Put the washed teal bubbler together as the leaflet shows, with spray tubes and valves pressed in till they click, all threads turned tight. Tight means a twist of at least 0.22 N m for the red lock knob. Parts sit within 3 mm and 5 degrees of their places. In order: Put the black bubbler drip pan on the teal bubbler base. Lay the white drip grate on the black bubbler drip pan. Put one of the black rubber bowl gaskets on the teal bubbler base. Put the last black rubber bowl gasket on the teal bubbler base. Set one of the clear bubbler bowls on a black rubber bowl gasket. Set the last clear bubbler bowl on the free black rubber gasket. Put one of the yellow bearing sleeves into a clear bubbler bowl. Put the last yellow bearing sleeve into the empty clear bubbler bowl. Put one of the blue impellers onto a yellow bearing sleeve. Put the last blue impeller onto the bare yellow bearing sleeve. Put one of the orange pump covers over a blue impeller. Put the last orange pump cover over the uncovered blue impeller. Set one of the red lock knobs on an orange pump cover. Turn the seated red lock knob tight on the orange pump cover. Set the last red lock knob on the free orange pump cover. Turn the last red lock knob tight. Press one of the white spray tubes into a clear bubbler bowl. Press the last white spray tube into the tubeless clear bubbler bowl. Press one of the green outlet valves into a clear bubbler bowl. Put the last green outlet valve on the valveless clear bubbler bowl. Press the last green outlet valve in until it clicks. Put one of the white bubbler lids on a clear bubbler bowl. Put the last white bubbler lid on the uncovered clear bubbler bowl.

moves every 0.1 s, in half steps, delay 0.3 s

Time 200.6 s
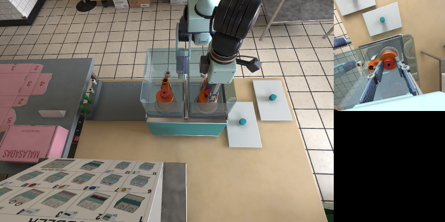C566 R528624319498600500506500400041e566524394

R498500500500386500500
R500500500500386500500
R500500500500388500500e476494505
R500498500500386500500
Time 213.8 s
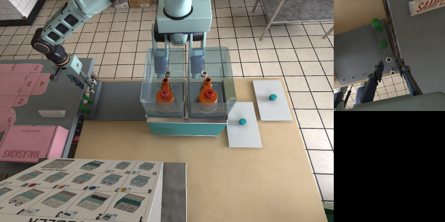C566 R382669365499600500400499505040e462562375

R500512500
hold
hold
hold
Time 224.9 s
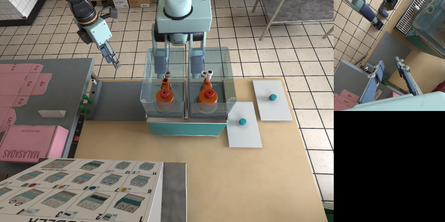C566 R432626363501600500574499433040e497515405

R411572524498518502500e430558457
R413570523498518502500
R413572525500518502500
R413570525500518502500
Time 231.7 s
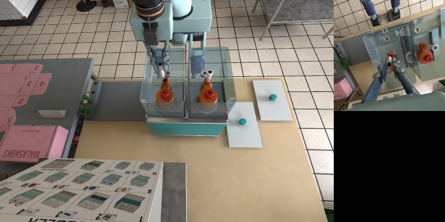C566 R487605337500600500600500494018e512510417

R500500500
hold
R498502500
R496506503
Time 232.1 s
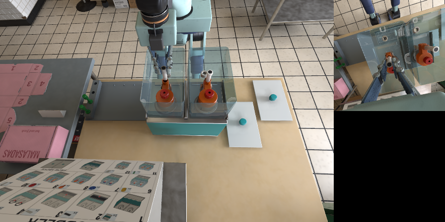C566 R489608336500600500600500496018e513510416

R498510502
R500514500
R500518500
R500520500
R500518500
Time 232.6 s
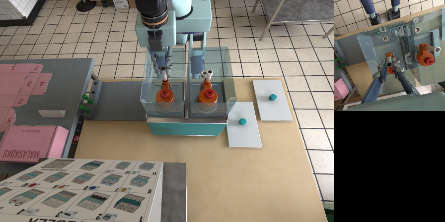C566 R488610336500600500600500496018e513511416

R500516500
hold
hold
R500504500
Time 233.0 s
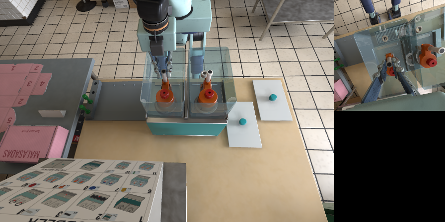C566 R488614336500600500600500496018e513511415

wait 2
R500510500
R500518500
R500524500
R500528500
R500528500
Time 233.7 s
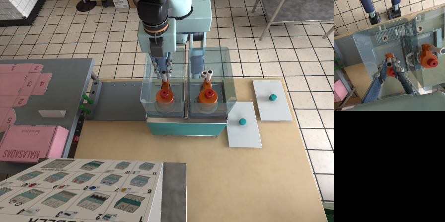C566 R488614336500600499600500496019e513511414

hold
R500520500
R500512502
R500502502
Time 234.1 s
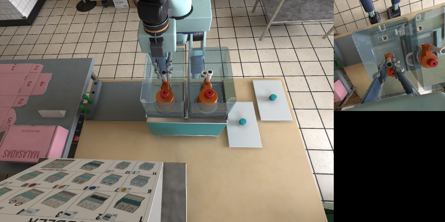C566 R488615336500600499600500496019e513511414

R498496502
R498494500
hold
hold
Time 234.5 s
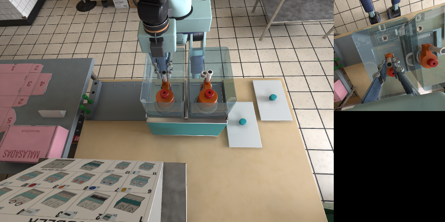C566 R489615336500600499600500496019e513511415

R500494502500500500515
hold
hold
hold
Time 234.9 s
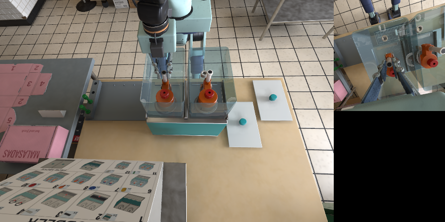C566 R488615336500600500600500496019e513511414

hold
R500500500
hold
hold
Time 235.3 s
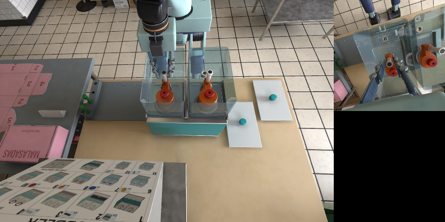C566 R488614336500600500600500496034e513511415

R498476500500502500508
R494452499
R480444500500506500500
R459450500500512500500
R430466497500520500500
R405484496500526500500
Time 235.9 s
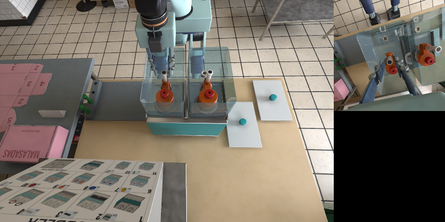C566 R488608336500600500600500495041e512510416

R391502497500530500500
R391516497500530500500
R393538497500530502500
R399556495500528502500e477532437
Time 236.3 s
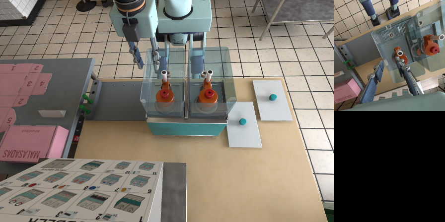C566 R474601336500600499598500481042e509511414

R402566497500526502500e471538434
R404568497498526502500e462540440
R404570497498528500500e454546444
R405568496498526500500
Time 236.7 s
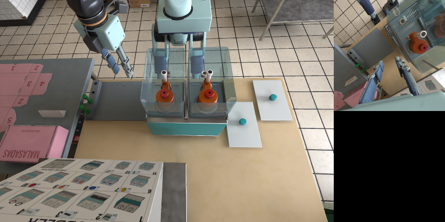C566 R450608335500600500591500459042e504517402

R405568496498526502500
R406566498498526502500
R405566496500526502500
R405568496500526502500
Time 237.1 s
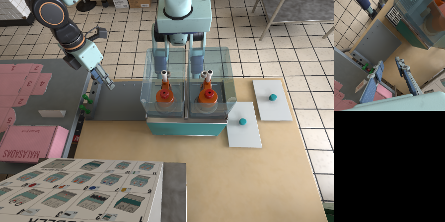C566 R429623335501600500581499442042e494527389

R404570497498528502500
R405566496498528500500
R405566496498526500500
R412564497498524502500
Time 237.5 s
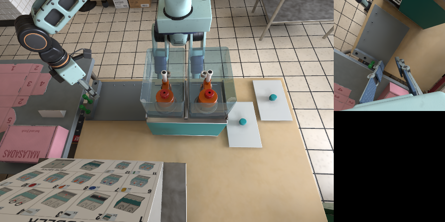C566 R411636334500600501570500428042e479542379

R428550498498520502500
R448534496498514502500
R473518497498508502500
R491506498
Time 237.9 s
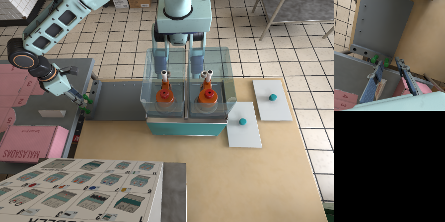C566 R388653334501600501552500415042e461560377

hold
hold
R501518504
R500540508e504516491
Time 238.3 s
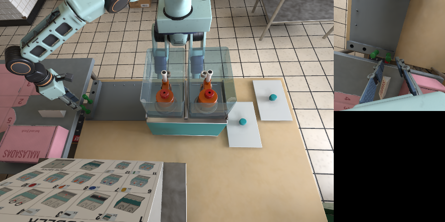C566 R381658334500600500546500411042e454568377

R499552506
R500548502
R500536500
R500524500
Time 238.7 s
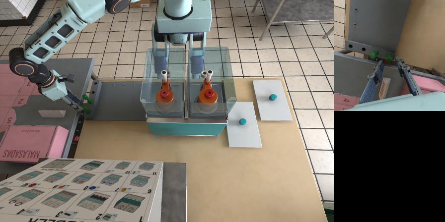C566 R381662334500600500546500411042e455569377

R500512500
hold
hold
hold
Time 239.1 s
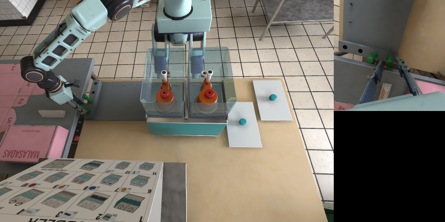C566 R381670335500600500546500411042e454573376

hold
R500500500500502500460
R500500500500502500460
R500500500500500500460
hold
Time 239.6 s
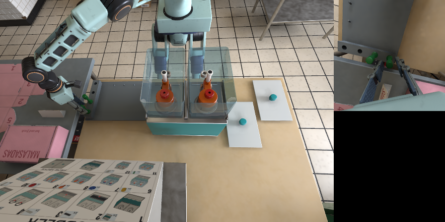C566 R381671335500600500546500411042e454573376

hold
hold
hold
hold
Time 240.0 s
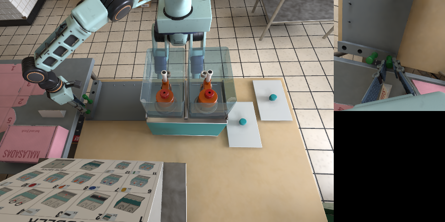C566 R381671335500600500546500411020e454573376

R500480500
R500460500
R502448500
R504446501500498500500
R517438503500496500500
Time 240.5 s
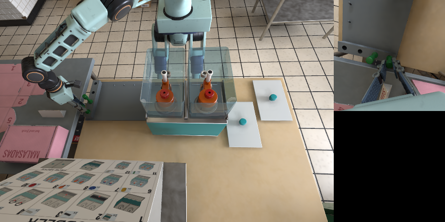C566 R381669335500600500546500411020e454572376

R534428506500494500500
R558424507502488500500
R579426509502484500500
R590426511502482500500e581418508
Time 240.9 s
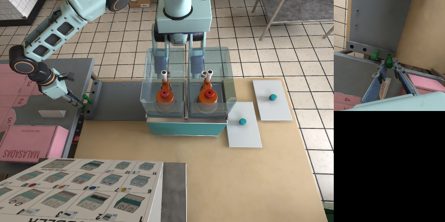C566 R382657335499600499547500412020e457564377

R592422512502482498500e583420518
R592422512502482498500
R588426513502482500500
R592424512502482500500
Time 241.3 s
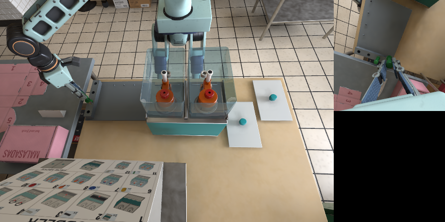C566 R398641337499600499556500417020e472546379

R592422512502482498500
R590424513502482498500
R588426513502482498500
R590424511502482500500
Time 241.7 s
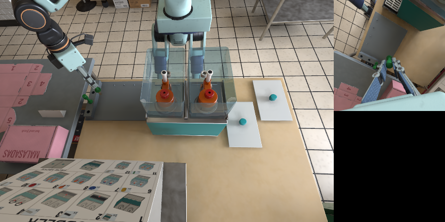C566 R418624340498600499567500426020e489529387

R590422511502482500500e545462564
R590424513502482500500
R592424512504482497500
R592422512502482498500
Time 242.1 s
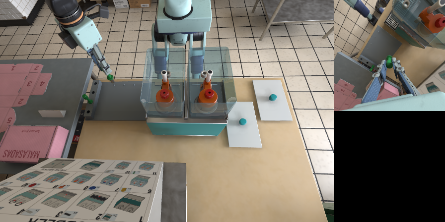C566 R435610342499600499575500434020e501517402

R590426511502480500500
R596442514502480500500
R602462512502480500500
R609482513502478498500
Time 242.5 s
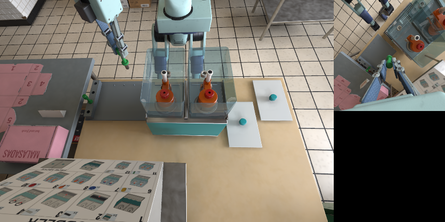C566 R457591345499600499585501447020e507510418

R615494516502476498500
R615498516502476500500
R615498516500478500500
R615500516500478498500
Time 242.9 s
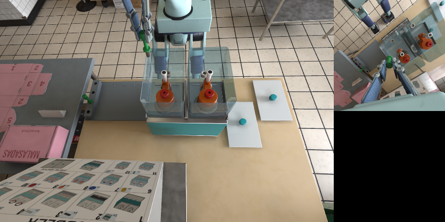C566 R479582348499600500592501461020e506506432

R611504515502478498500
R592516510502480498500
R571534508502484498500
R556562507500488498500
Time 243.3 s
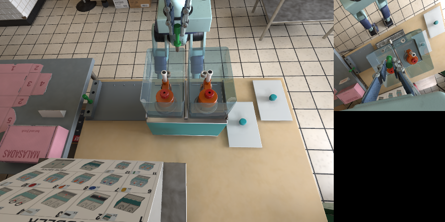C566 R505582351498600500597501477020e504505440

R548582507500490500500
R540584504500492500500
R527572503
R519556502500496498500
